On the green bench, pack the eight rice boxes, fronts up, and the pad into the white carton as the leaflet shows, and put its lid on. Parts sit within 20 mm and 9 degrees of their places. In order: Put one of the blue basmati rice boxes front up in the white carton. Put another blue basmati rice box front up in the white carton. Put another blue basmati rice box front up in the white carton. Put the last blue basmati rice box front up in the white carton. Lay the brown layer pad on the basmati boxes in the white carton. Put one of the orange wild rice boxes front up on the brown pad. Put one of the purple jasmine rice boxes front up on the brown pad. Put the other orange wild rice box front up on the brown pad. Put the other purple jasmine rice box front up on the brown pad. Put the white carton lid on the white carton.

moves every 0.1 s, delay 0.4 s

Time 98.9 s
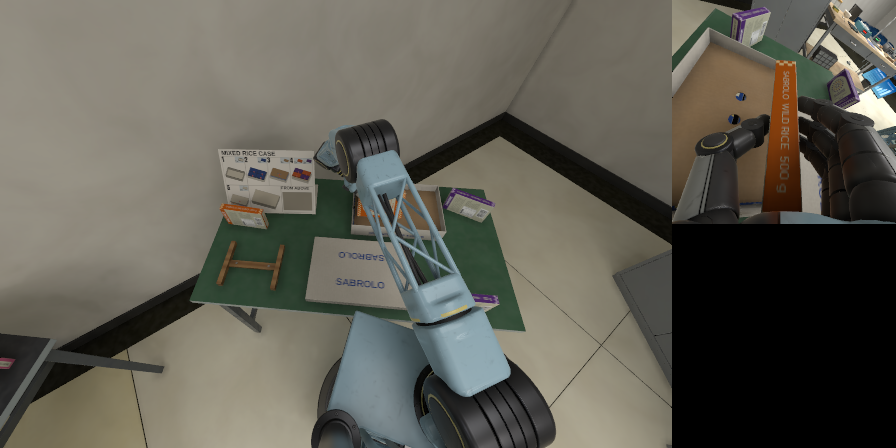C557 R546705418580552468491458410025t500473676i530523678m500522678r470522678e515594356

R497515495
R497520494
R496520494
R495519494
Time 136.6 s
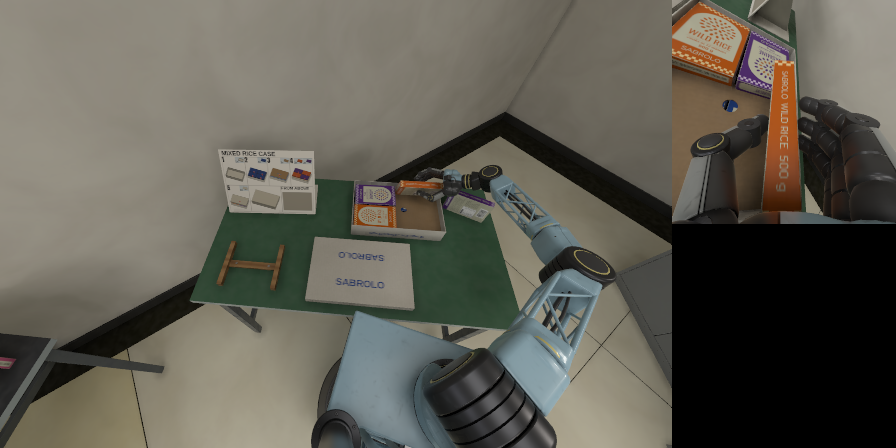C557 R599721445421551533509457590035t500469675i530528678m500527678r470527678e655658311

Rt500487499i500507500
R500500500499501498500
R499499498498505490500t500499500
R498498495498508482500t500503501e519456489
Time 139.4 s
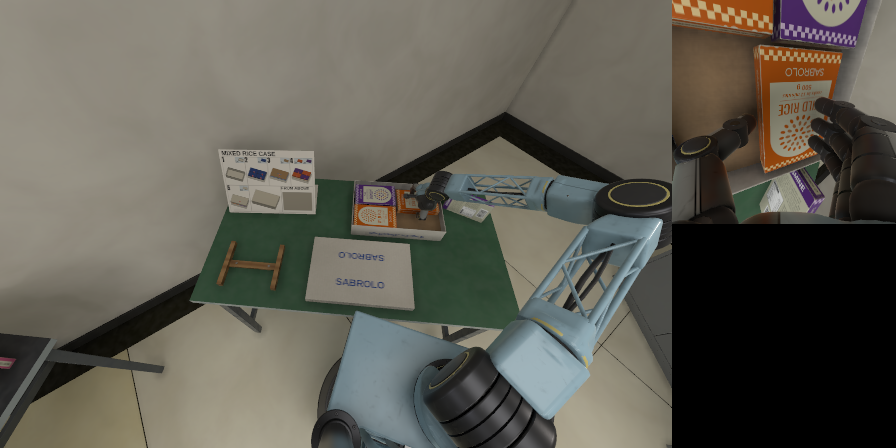C557 R596732429504591542508458590075t500450675i530548678m500548678r470548678e650606322

R501501505t500502500
R501496500t500503500
R500491498
R499492498t500504500
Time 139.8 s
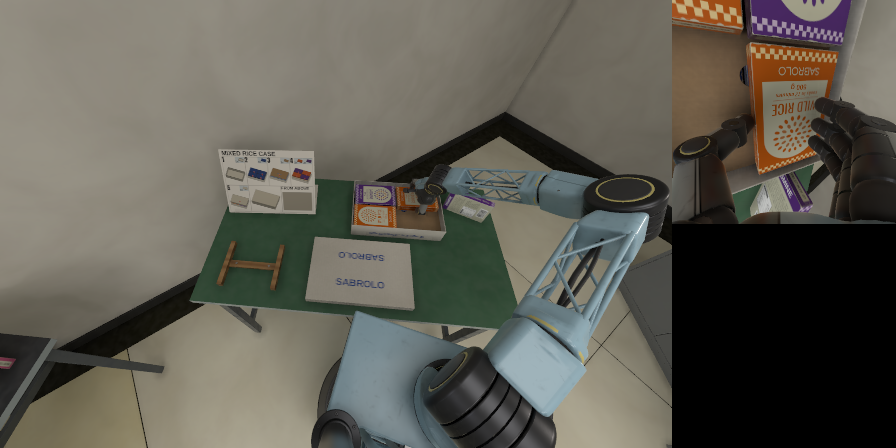C557 R597732436504591541508459591077t500447676i530548678m500548678r470548678e647607326

hold
Rt500503500
hold
R501500499t500501500i500499500m500499500r500499500
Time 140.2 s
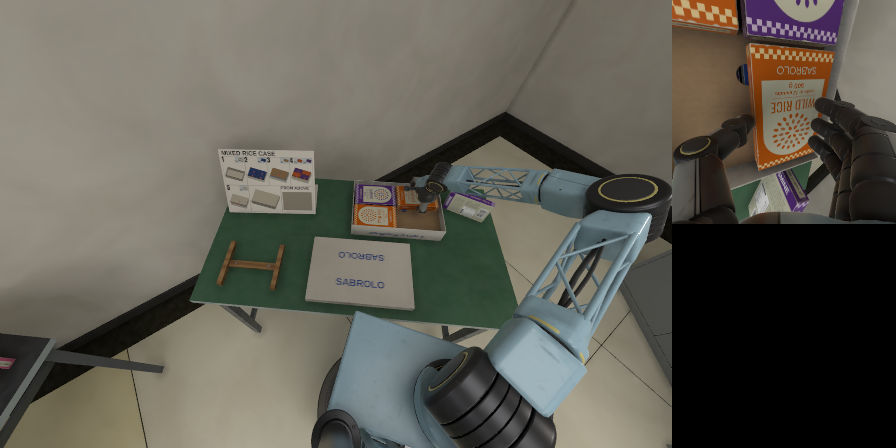C557 R597729436504591541508458591077t500448676i530548678m500548678r470548678e647607326

R510493499502496495500i500495500m500495500r500495500
R521484499503490490500t500499500i500492500m500492500r500492500
R530478498502485486500t500499500i500489500m500489500r500489500e502470489
R535478498501482483500t500503500i500499500m500499500r500499500e501468488
R536479498500481482500t500512499i500498499m500498499r500498499e498468490
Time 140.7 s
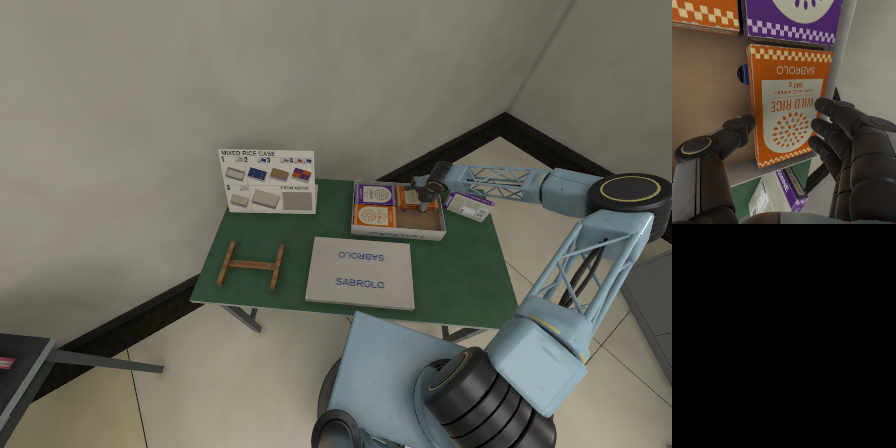C557 R597728436504591542508458591075t500449676i530548678m500548678r470548678e647606325

R536480499499480481500t500503500i500498500m500497500r500498500e496468491
R534482499498480481500t500503500i500495500m500495500r500495500
R533484498497480481500t500503500
R530486499495480482500t500505500i500497500r500497500
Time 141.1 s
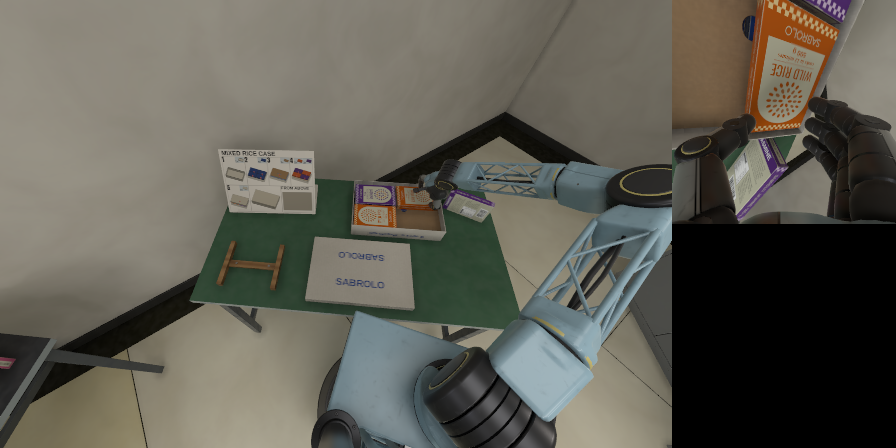C557 R609720435512588546481456588067t500449676i530539678m500539678r470540678e648595322

R527487499493480482500t500505500m500499500e488476500
R525489499491480483500t500505500e487478501
R523491499490480484500t500501500m500499500e486480503
R520493499488480485500t500509498i500495499m500495499r500495499e486483504
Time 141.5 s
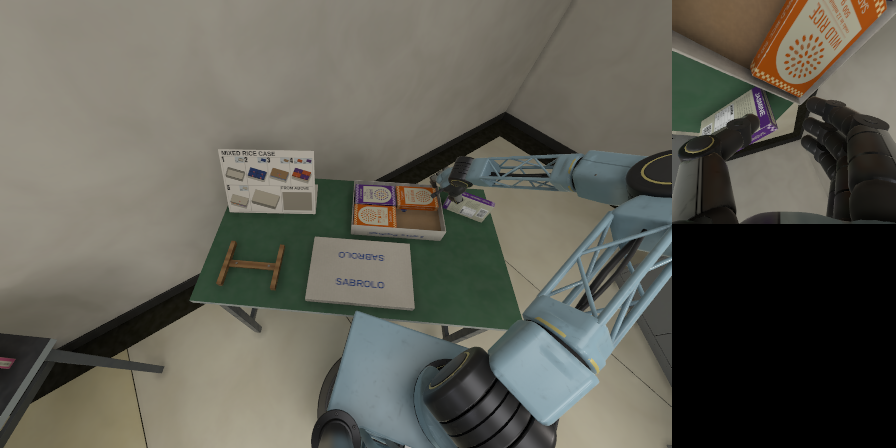C557 R624711435522585549445469578058t500455676i530537678m500536678r470537678e646583319

R517494499487479486500t500501500i500499500m500499500r500499500e488488505
R515496500486479487500t500502500i500499500m500499500r500499500e490492505
R514497500486480487500i500502501m500502501r500502501e492495505
R512498500485480488500m500502500e494499505
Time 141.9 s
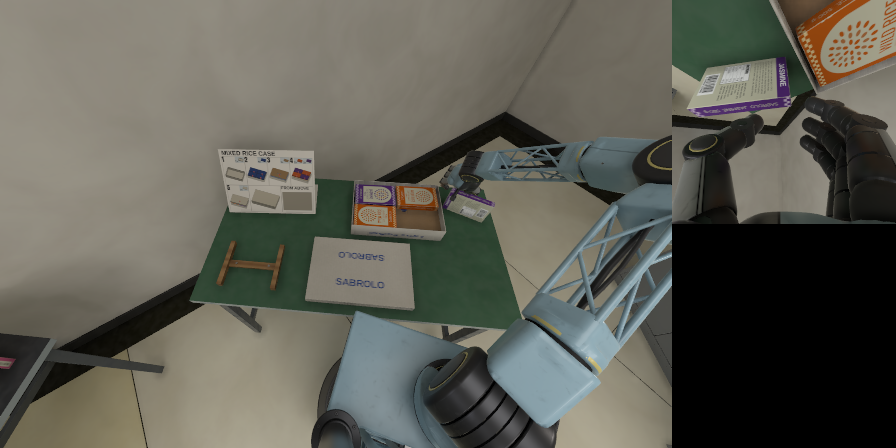C557 R635706434528584546419495559052t500460676i530535678m500535678r470536678e641574319

R510499500484479490500i500501500r500501500
R510500500483479491500
R509500500483480492500
R507501500482480493500
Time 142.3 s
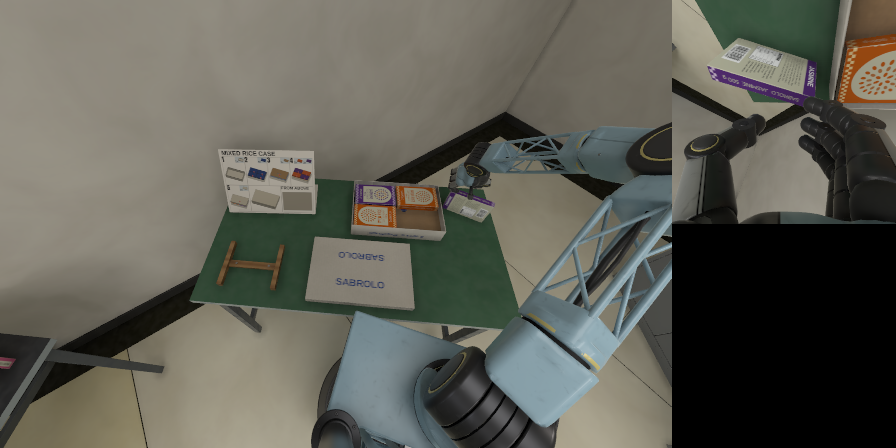C557 R642704434532587538407521530048t500463675i530534678m500534678r470534678e637571321

R506501500481479494500e500514508
R506502501481480494500e499516510
R507503501481480495500
R505503501481480496500
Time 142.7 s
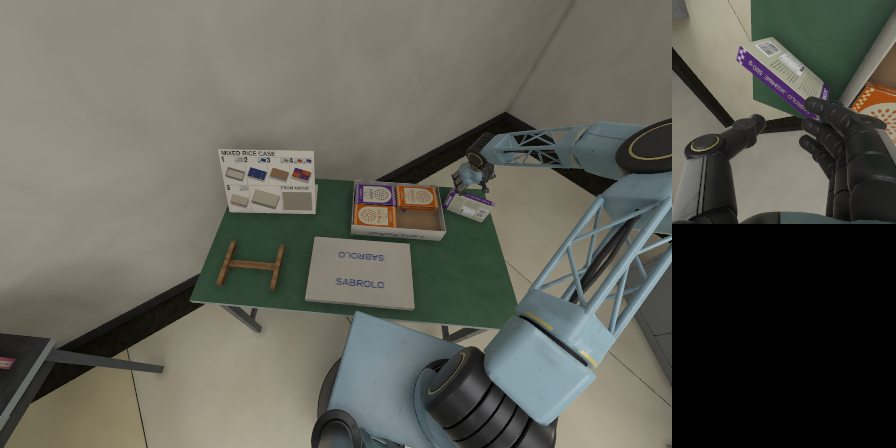C557 R646703433534590526407537494049t500463676i530535678m500535678r470535678e635573324

R505503501481480497500
R504503501480481498500
R504504501480482499500
R503505502482483500500e491522515
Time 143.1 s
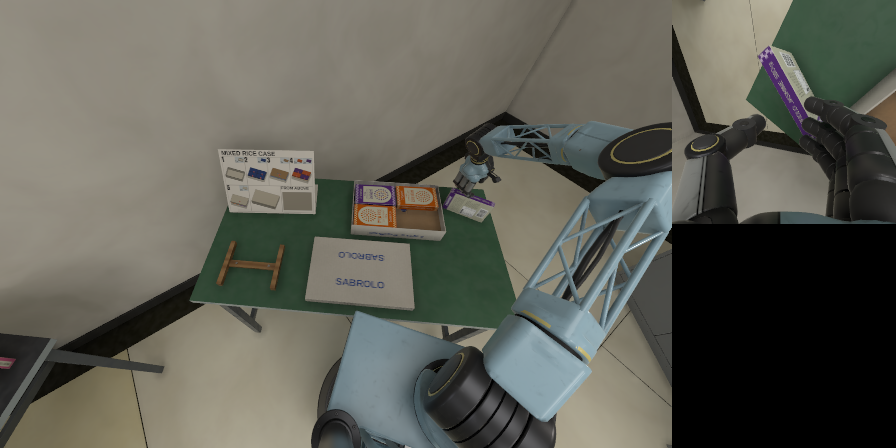C557 R648704433535593513416537461049t500463676i530535678m500535678r470535678e635580328

R503505501484485500500
R503506500486488501500
R502507500488491501500
R501506500493494500500
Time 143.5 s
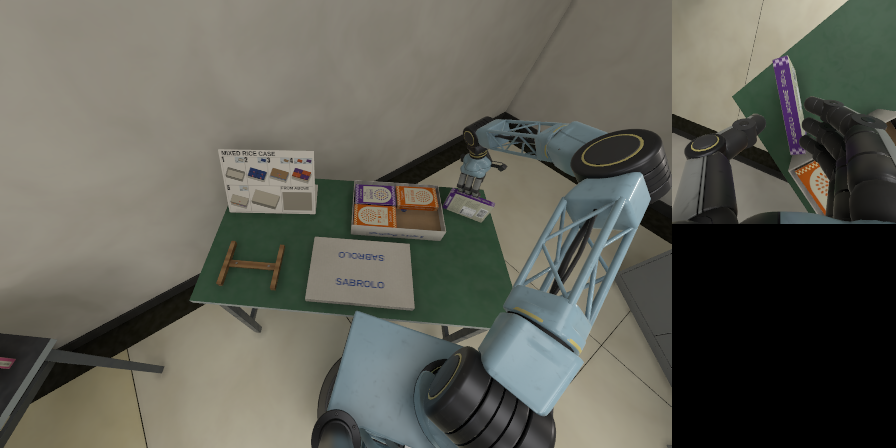C557 R650705433536593494436520426049t500463676i530535678m500535678r470535678e631588335

hold
hold
hold
R502512498500501500500t500501500i500499500m500499500r500499500
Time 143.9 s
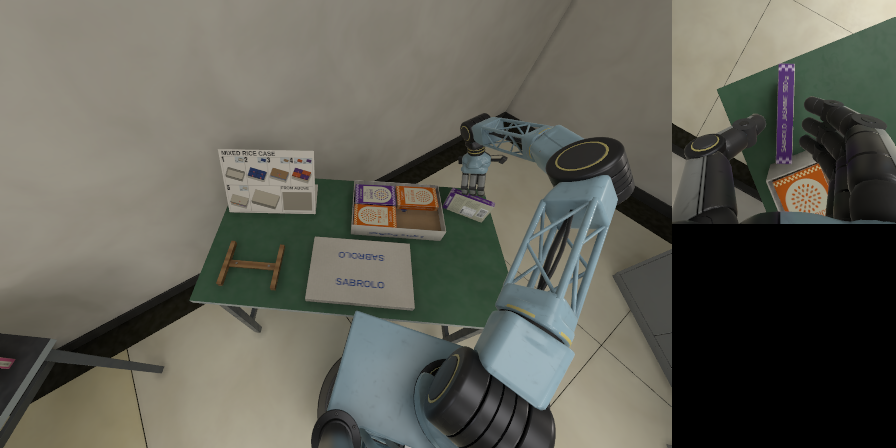C557 R652707433536591481451501413049t500463676i530535678m500535678r470535678e628597341

R504522496t500501500r500499500
R505529495500501500500t500505500i500497500m500497500r500497500
R504529497t500501500i500499500m500499500r500499500e503515501
R503526498t500502500i500499500m500499500r500499500e504517501
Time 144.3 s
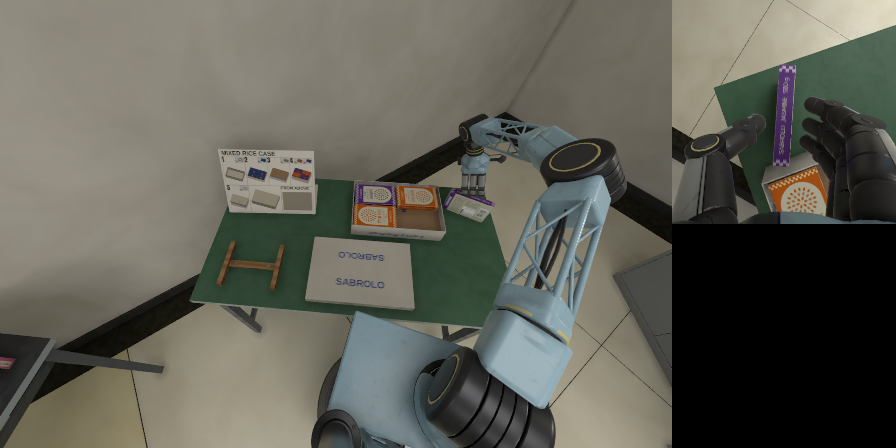C557 R652707433537591480453500412049t500463676i530535678m500535678r470535678e627598342

R503523498t500507498i500496499m500496499r500496499
R503519499t500501500i500499500m500499500r500499500
R501515499t500505500i500497500m500497500r500497500
R500508499t500497501i500501500m500501500r500501500
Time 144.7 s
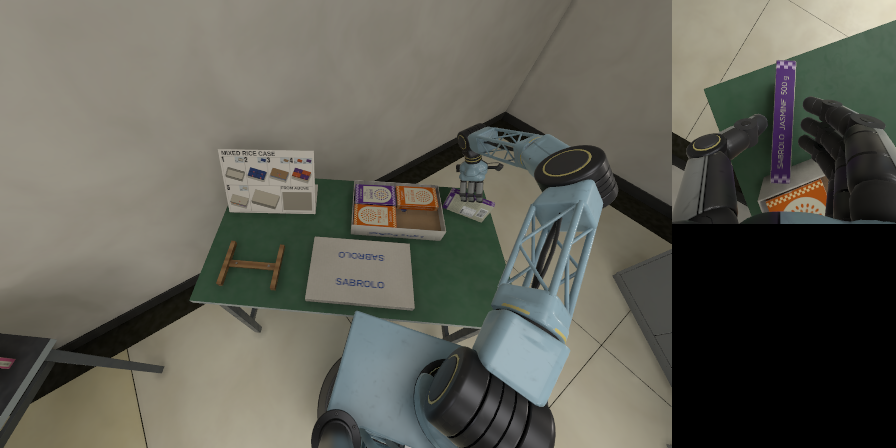C557 R654717431537591479451500413044t500465675i530533678m500533678r470533678e628604342

Ri500501500r500501500
Rm500501500
R500501500
Rt500501500i500499500m500499500r500499500
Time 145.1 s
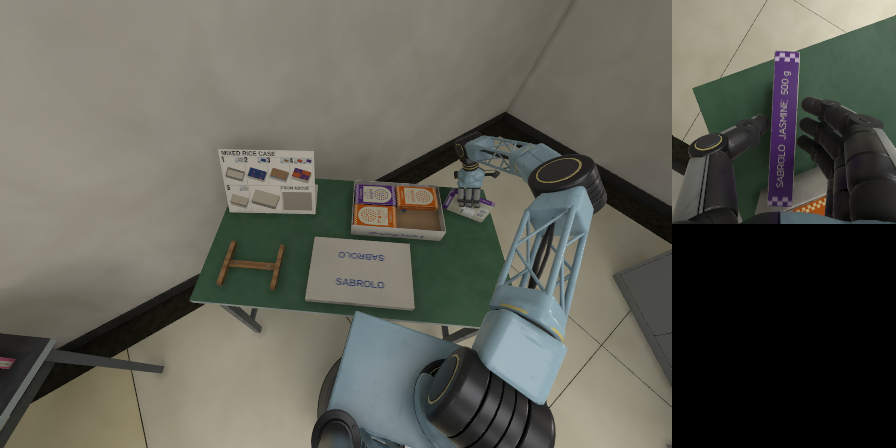C557 R655725430537591479451500413040t500468675i530531678m500532678r470531678e628610343

Rt500505500i500495500m500496500r500496500
Rt500509500i500492500m500492500r500492500
Rt500511500i500490500m500490500r500490500
Rt500511500i500489500m500489500r500489500
Rt500502499i500500499m500501500r500501500
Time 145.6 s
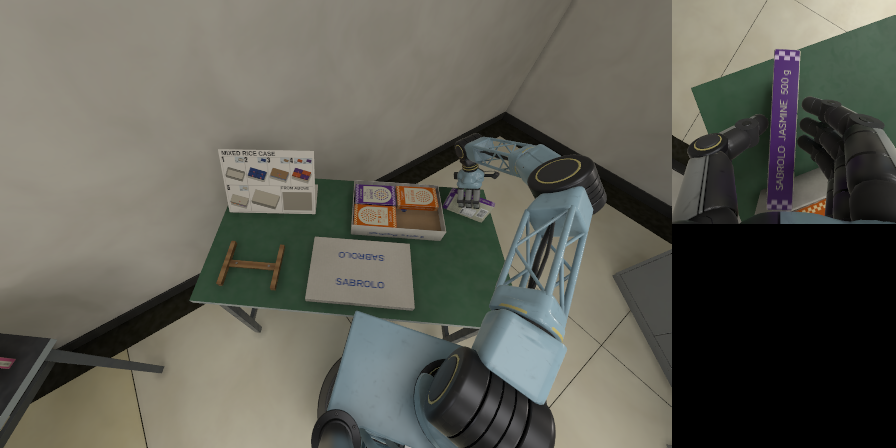C557 R655726430537591480452500413042t500466676i530532678m500532678r470532678e628610343

Rt500510495i500497498m500498498r500498498
Rt500519492i500493497m500494497r500494497
Rt500520492i500490497m500491497r500491497
Rt500520492i500488496m500489497r500489497
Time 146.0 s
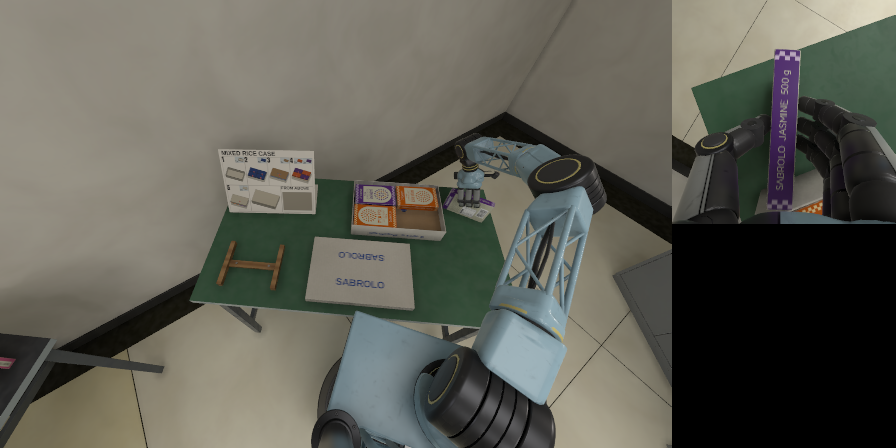C557 R655726430537591480452500413027t500473676i530524678m500524678r470524678e628610343

R499499500
R497494500502504500500
R494488499503510500500
R491482498505515500500
R488478498506519500500
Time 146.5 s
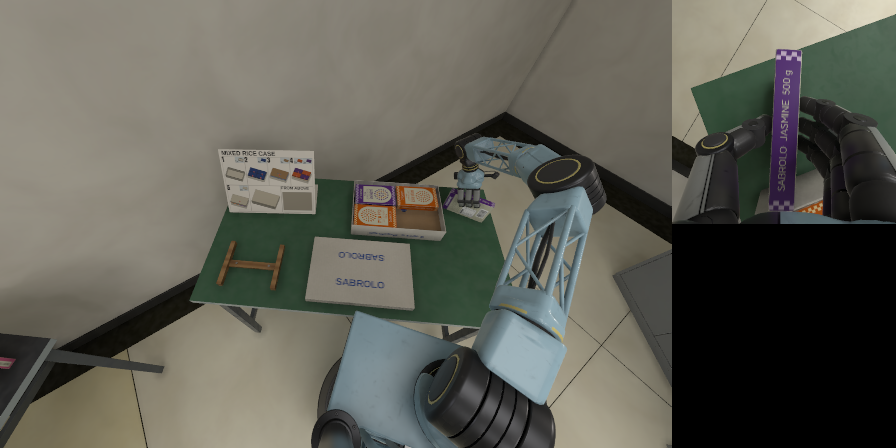C557 R655726430537591479451500413026t500475675i530525678m500524677r470524677e628610343

R485476498507522500500
R483476498507525501500e504484494
R483477497506527501500e503486494
R484478496505528501500
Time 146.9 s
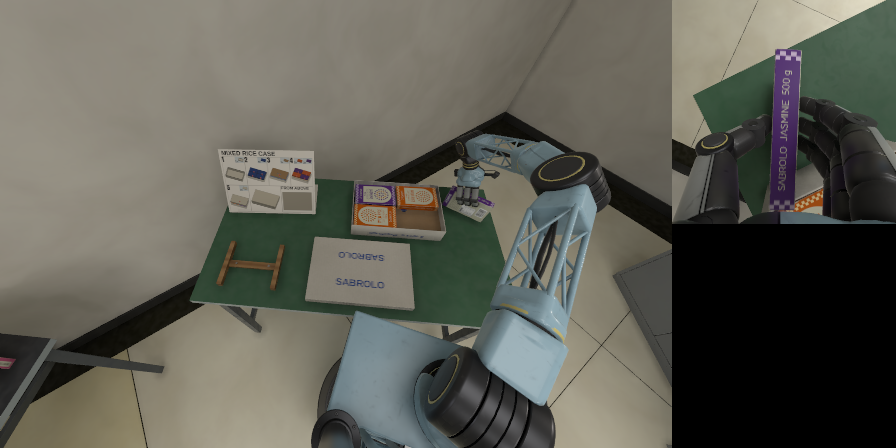C557 R652722430534592479440504420026t500475675i530524677m500524677r470524678e628606342

R483478497505529502500
R482479497504529502500
R483480497503528502500
R483482497502528502500
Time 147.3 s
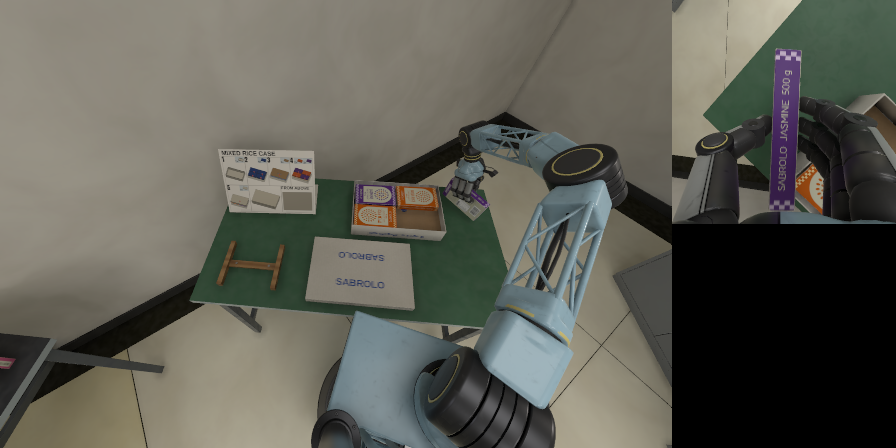C557 R645713429526594477416511447026t500475675i530524677m500524677r470524678e629599340

R483484497501529502500e502494498
R483485497500529503500
R483488496498528504500
R482489496497528504500
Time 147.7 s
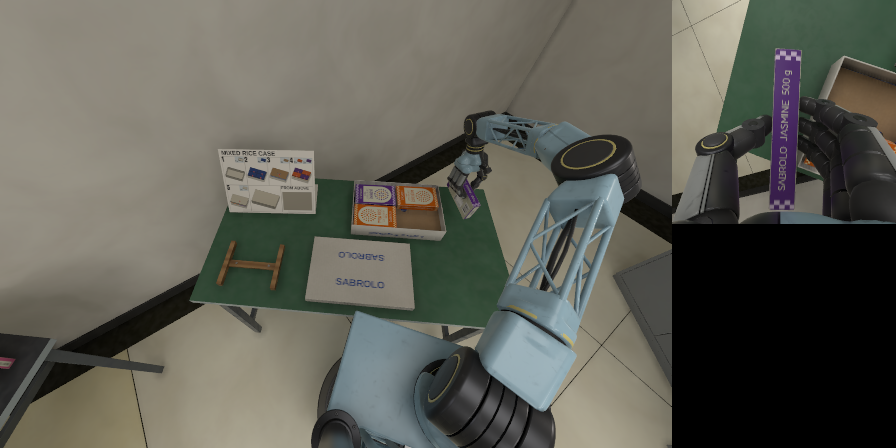C557 R638704427514596475402511487026t500475675i530524677m500524677r470524678e628593339

R481492495496528503500
R481494495495528503500
R480497494494528503500
R478499493493528502500e504501497
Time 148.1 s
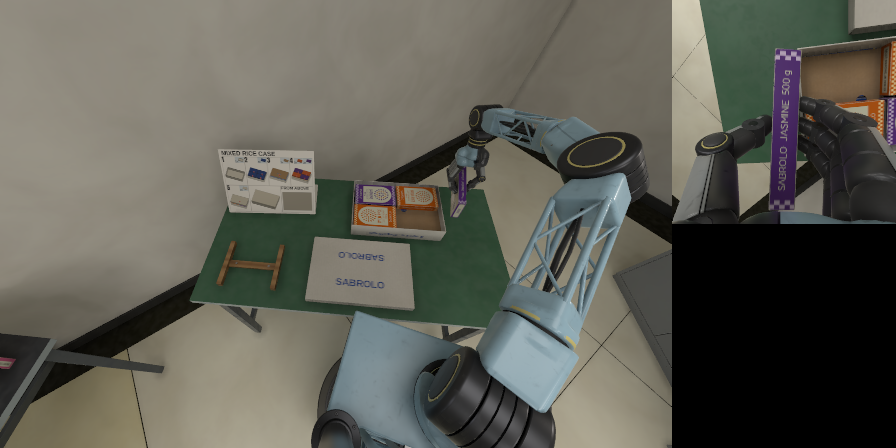C557 R630698426499596472404508529026t500475675i530524677m500524677r470524678e629591338

R477501492492527501500
R476502491492527501500
R475503491491527500500
R475504491489526500500
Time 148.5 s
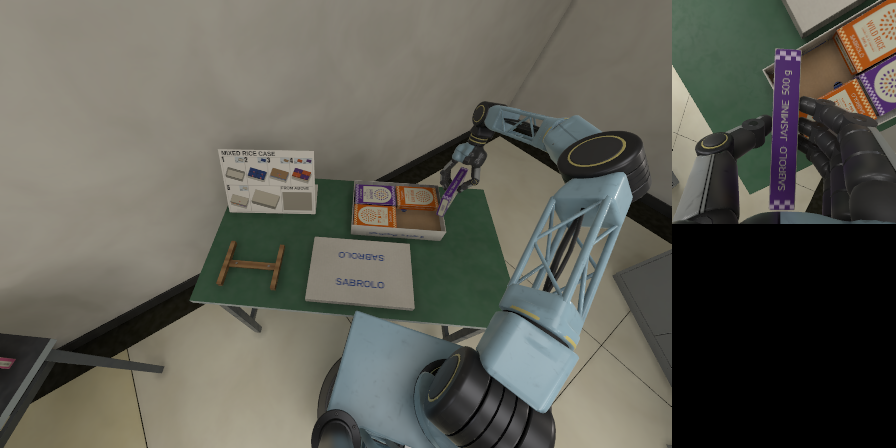C557 R621695424483594469424507565026t500475675i530524677m500524678r470524678e629591337

R474506491489526499500
R474507491489525498500
R476506490489522498500
R479506491490520499500e501500500
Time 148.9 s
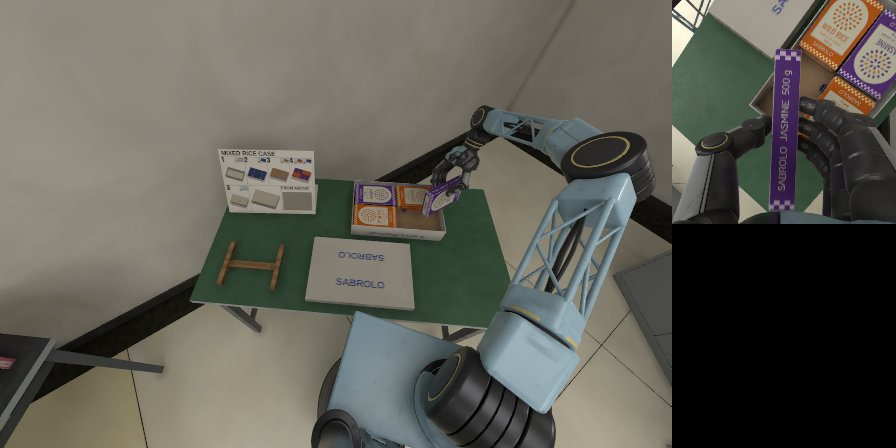C557 R612696421471590468451515586026t500475675i530524677m500524677r470524678e630590337

R482508493491516499500
R486508494492513499500
R491505497
R497502499499502500500
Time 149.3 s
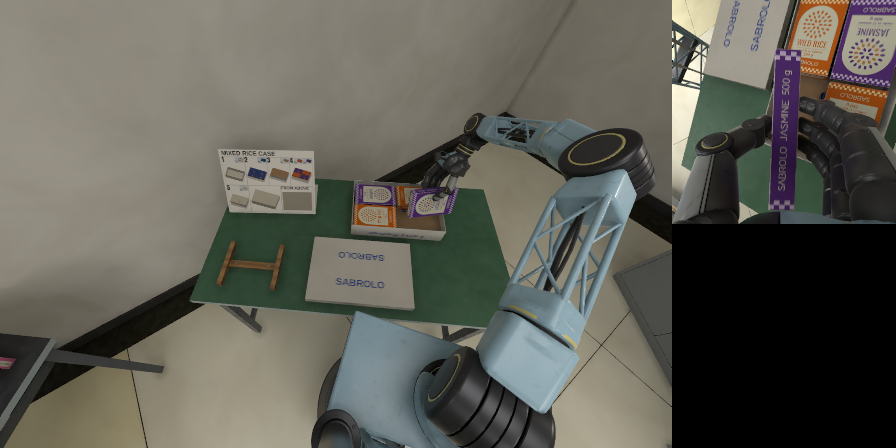C557 R599699417460585466490532594026t500475675i530524677m500524677r470524678e629589338

hold
R501499500
hold
hold
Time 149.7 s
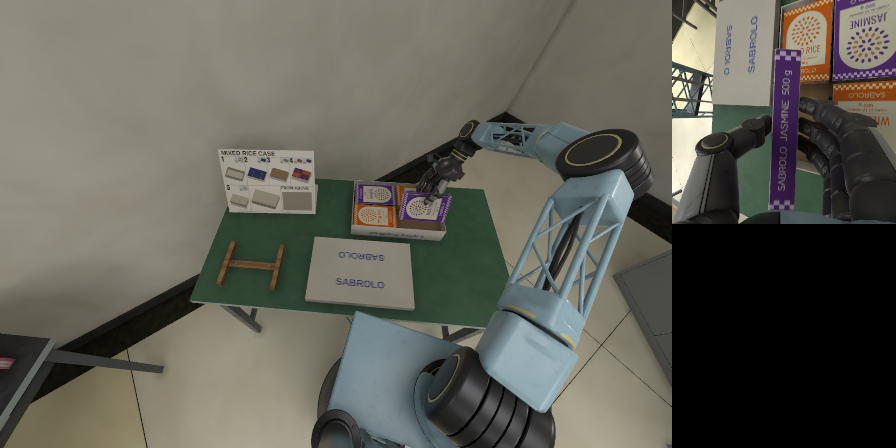C557 R593702414454582466508542590026t500475675i530524677m500524677r470524678e629590338

R500499499
hold
R499499500
hold
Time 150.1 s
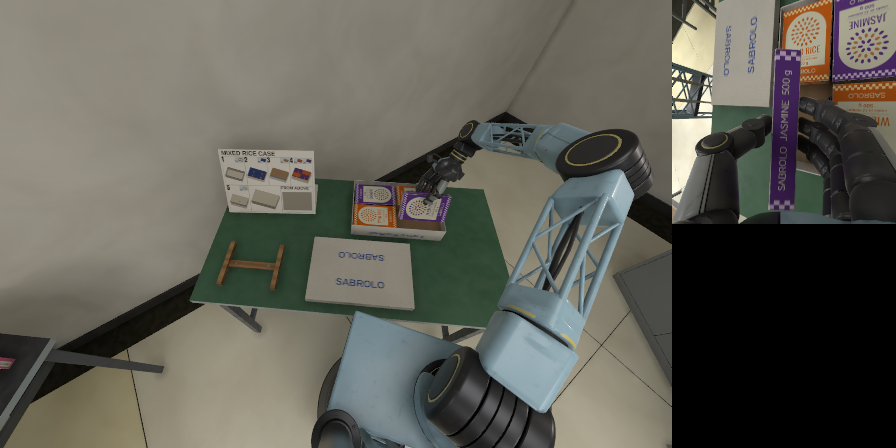C557 R593702414454582466508542590026t500475675i530524677m500524677r470524678e628590338

hold
hold
R501505497
R502512495500500499500
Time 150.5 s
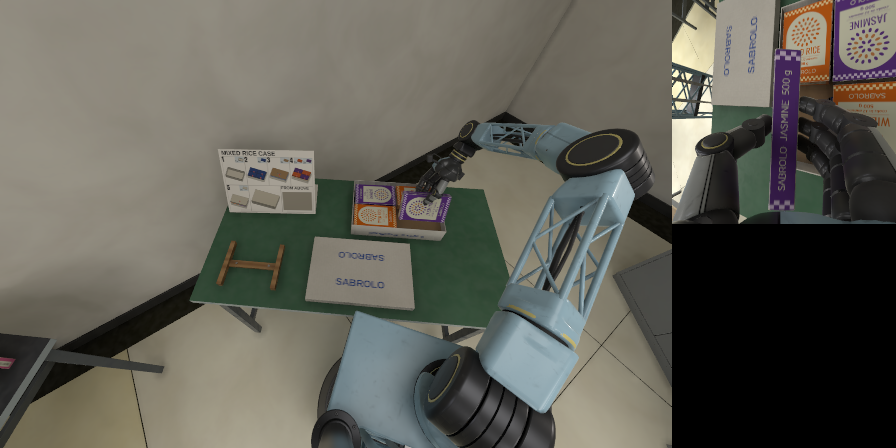C557 R592702414454582466508542590026t500475675i530524677m500524677r470524678e628589338

R503518494
R503520495
R503520494
R503517494t500519493i500488497r500488496
R502513496
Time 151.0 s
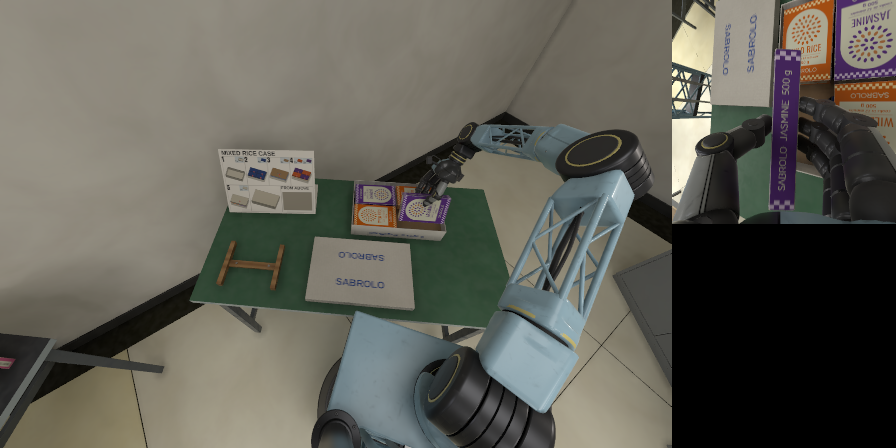C557 R593704413455582466508542590026t500475675i530524677m500524677r470524678e629590338

R502510497
R501508499
R501505499
R500502500
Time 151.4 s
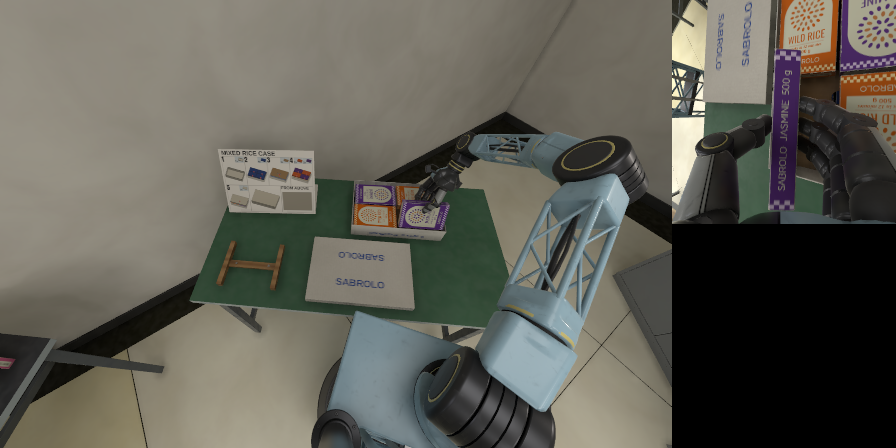C557 R594713411455582466508542590026t500475675i530524677m500524677r470524678e630594338

hold
hold
R500501500t500510497i500494498m500494498r500494498
R500501500500500499500t500500499i500499500m500499500r500499500
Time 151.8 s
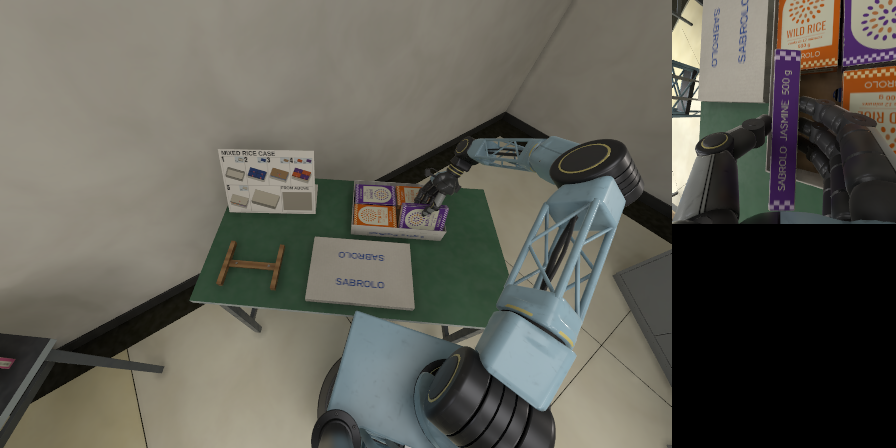C557 R594716410455583466508542590026t500475675i530524678m500524677r470524678e630596338

R500501503499497493500t500499500i500501500m500501500r500501500
R499500506498494486500
R497500508498492483500t500500499i500501500m500501500r500501500e466485518
R498501507498491482500t500499500i500501500m500501500r500501500e464486518
R499502506498491482500t500495500i500505500m500505500r500505500e462488518
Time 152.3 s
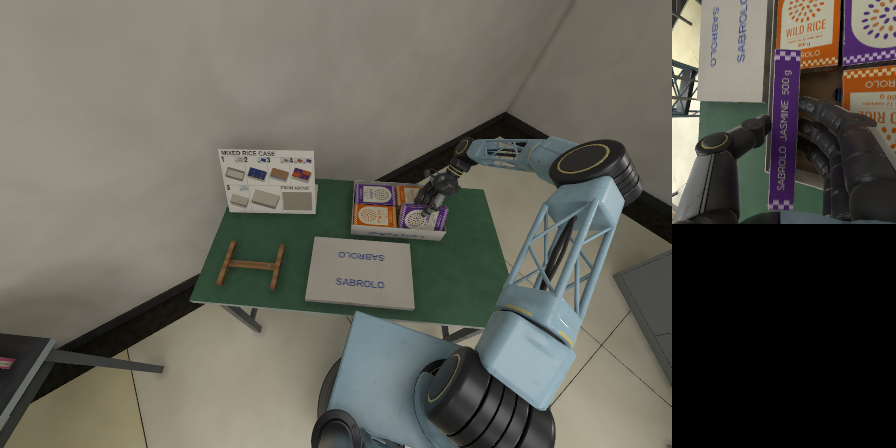C557 R594717410455583466508542590026t500475675i530524678m500524678r470524678e630596339

R498504507498492483500t500490501i500510500m500510500r500508500
R499508509499494488500t500488501i500514500m500512500r500511500
R501512510t500487500i500517499m500512500r500513500
R502515512t500487500i500511500m500511500r500515500
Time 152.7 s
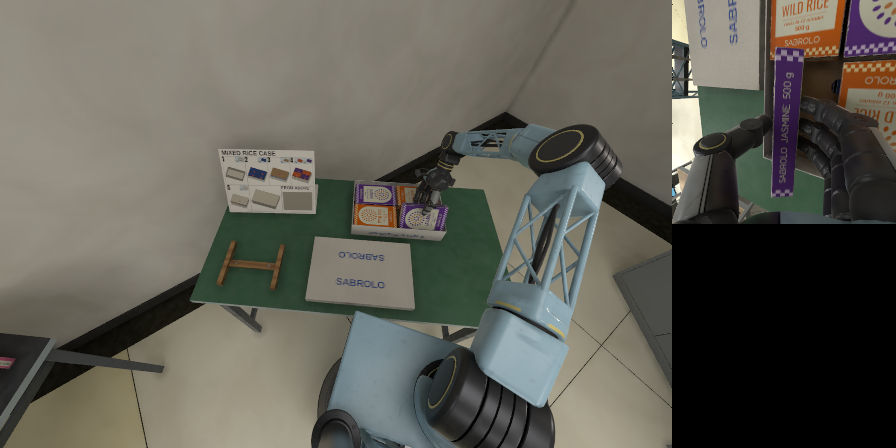C557 R594717413474588461509542590030t500473675i530526678m500526678r470526678e618592346

R502516513t500487500i500509500m500513500r500516499
R501511512t500491500i500504500m500511499r500513499
R500506508i500502500m500508499r500504499
R501501507r500499501
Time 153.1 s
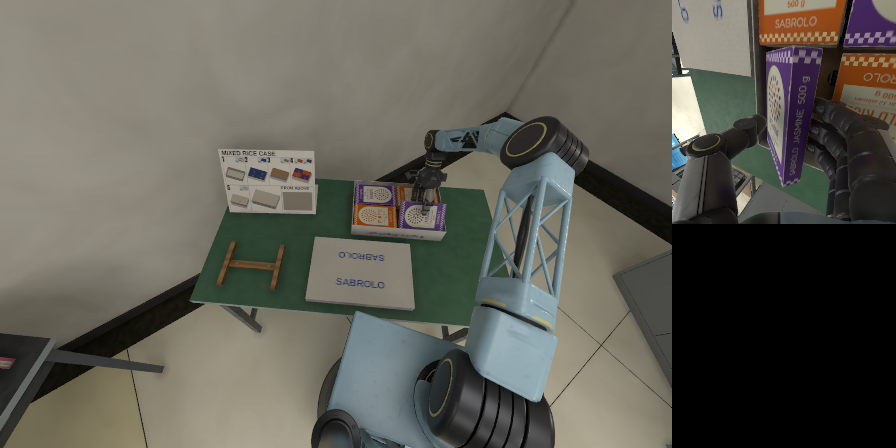C557 R594720417496590458508543590054t500462676i530540678m500539678r470538678e607593352

R501502506m500503500
R500502505r500497501
R500502501i500498500m500501501r500498500
R500502494i500499500m500501501
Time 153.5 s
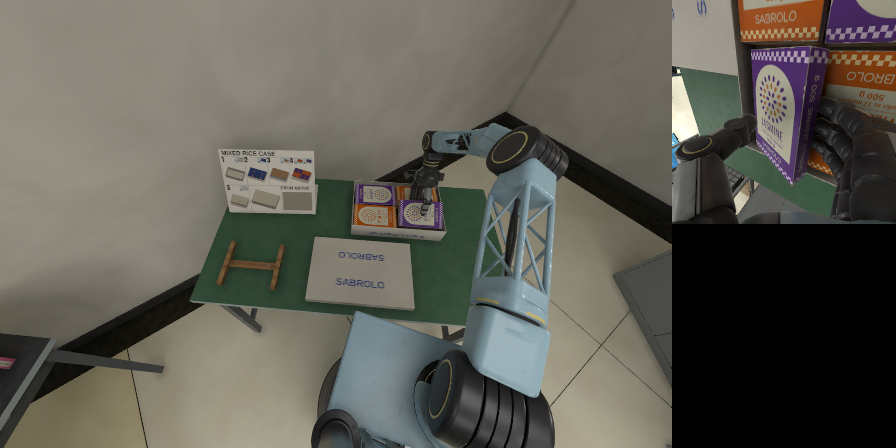C557 R595725422496590457508543590078t500450676i530550678m500551678r470552677e604600355

R499501488m500500501
R499502484
R499502485m500499501
R499501490m500499501
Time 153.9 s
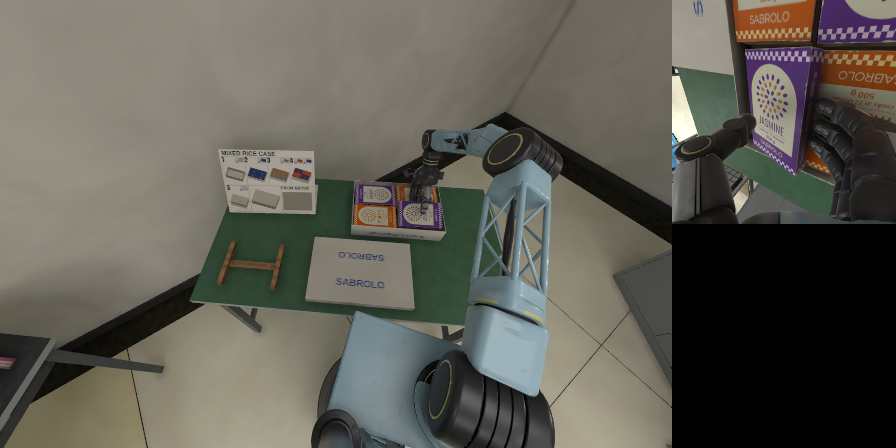C557 R595725424496591458508543590079t500450676i530549678m500552677r470549678e603602356

Rm500498500
R500495502m500497500
R500491504
R500492503
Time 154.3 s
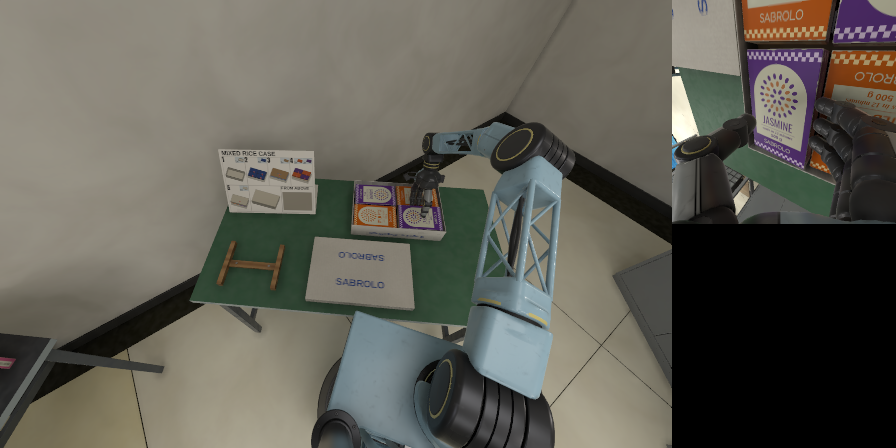C557 R595725419496591458508542590078t500450676i530549678m500551678r470549678e605596354

hold
hold
hold
hold
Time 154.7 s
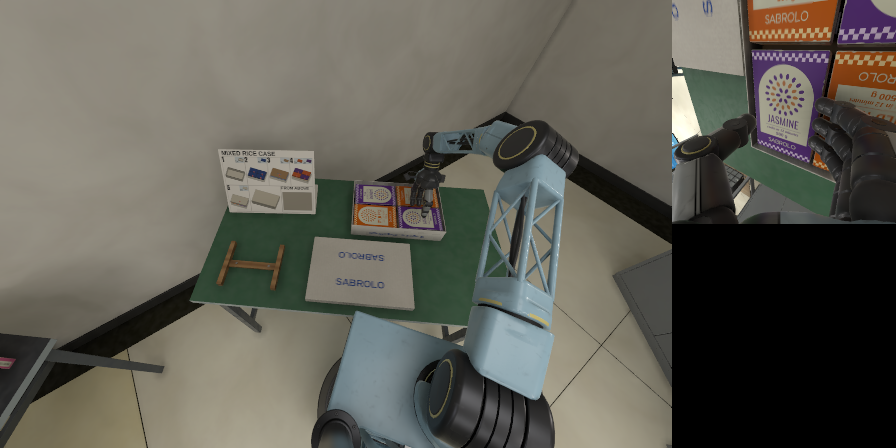C557 R595723418496591458508542590076t500450676i530549678m500549679r470549678e605595353

R485497493501495501500t500502500i500498500m500498500r500498500e500489497
R469494485502489503500t500501500i500499500m500500499r500499500
R456492478502484504500t500506500i500497500m500497500r500497500
R449494475502482504500t500501500i500499500m500499500r500499500
R445496474502480504500t500502500i500499500r500499500
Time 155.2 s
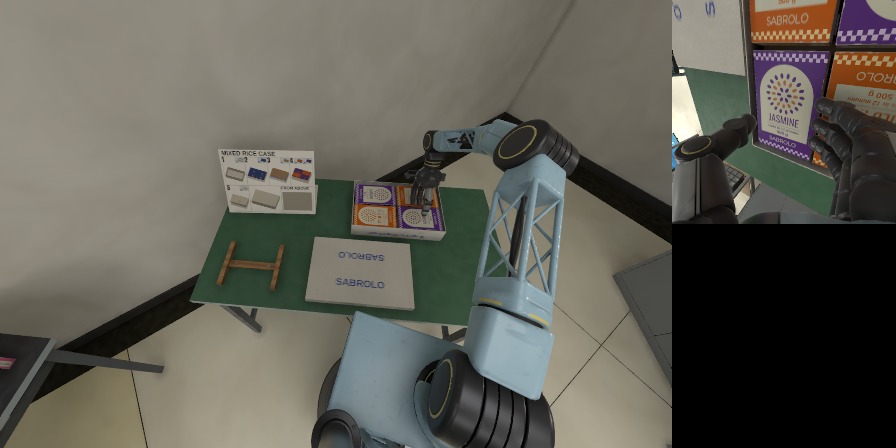C557 R594722418496591458508542590076t500450676i530549678m500549679r470549678e605595353

R444496472502480504500t500509499i500495499m500495499r500495499e483477498
R443495471501479504500t500501500i500499500m500499500r500499500e483481499
R444497471501479504500t500503500i500498500m500498500r500498500
R443497472502479505500t500497500
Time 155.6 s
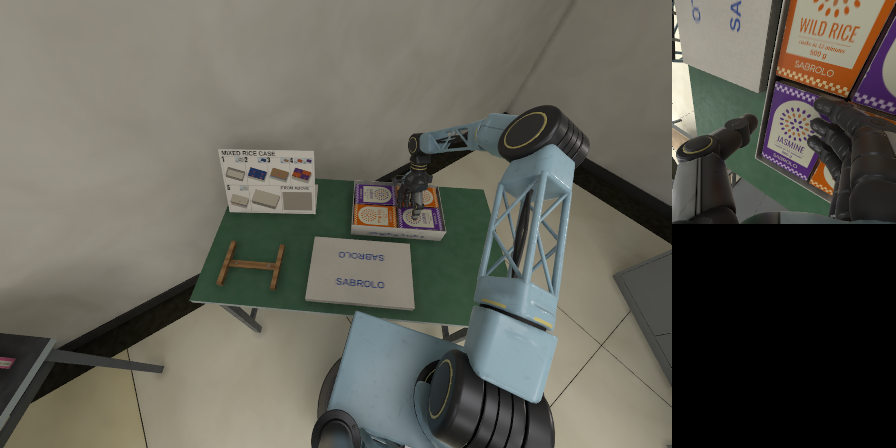C557 R578719411501592460487540591071t500453676i530547678m500547678r470547678e601585352

R443498471502478505500
R444498470504477503500
R444500470506476502500e467483499
R443501469506477501500
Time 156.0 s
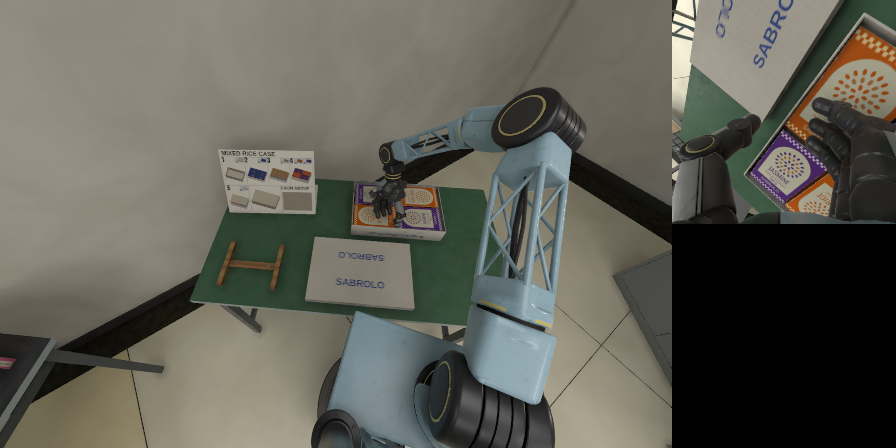C557 R554717399508593464457536583066t500456676i530545678m500545678r470545678e593576351

R445503468505478499500
R445504469504478497500
R444505469502479496500e447498502
R445505469501480496500e447503502
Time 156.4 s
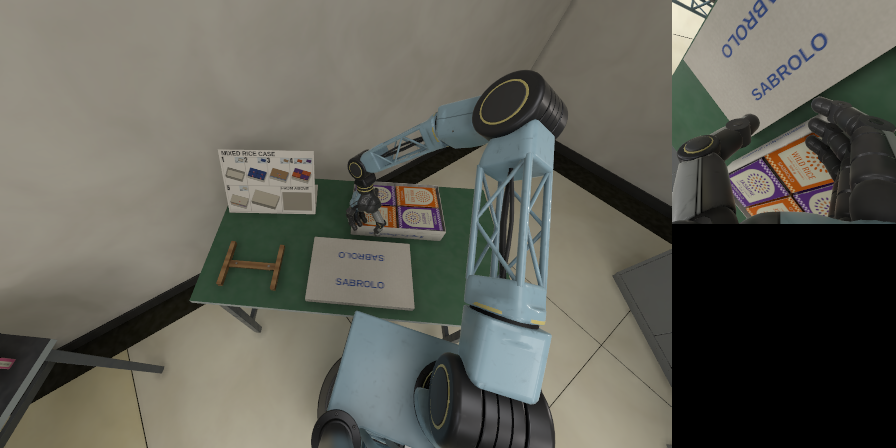C557 R529716387514595474430529565067t500454675i530544678m500544678r470544678e580569352

R447505471501481495500e446505500
R451505473501482495500
R456506476500484496500
R464507480499488496500
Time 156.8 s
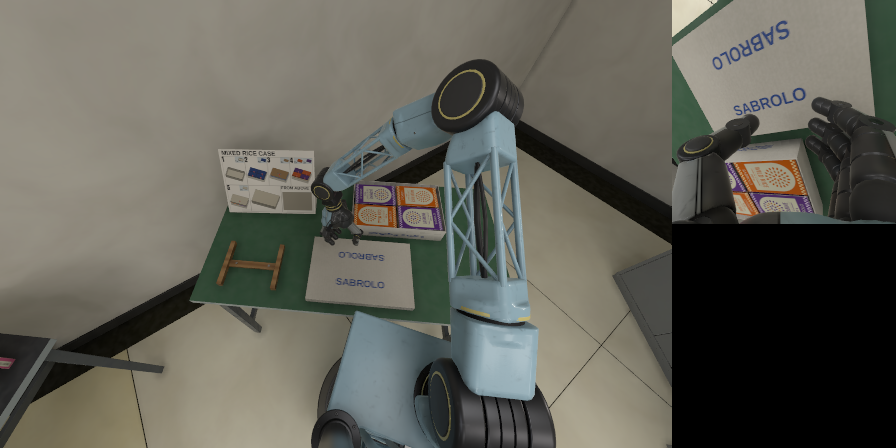C557 R506717374525596485413529541067t500454675i530544678m500544678r470544678e558566352

R472508484499491497500
R484506490500494498500
R495502497
hold
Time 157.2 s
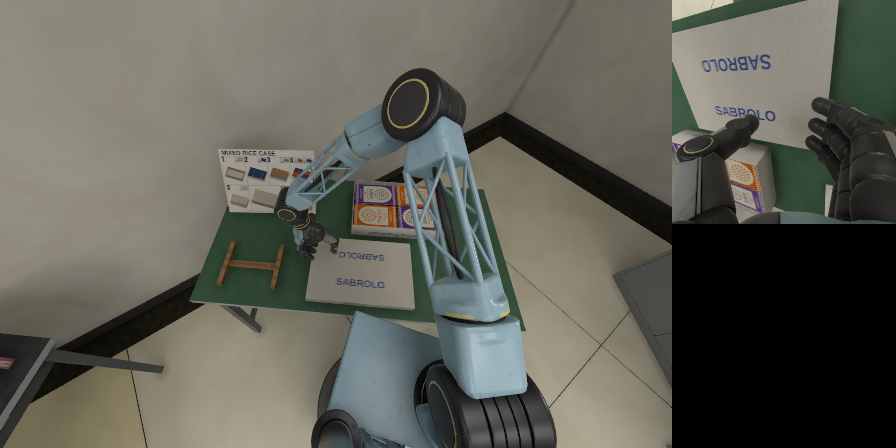C557 R485719363534594494408535517067t500454675i530544678m500544678r470544678e536569352

hold
hold
hold
R501514500e500510505
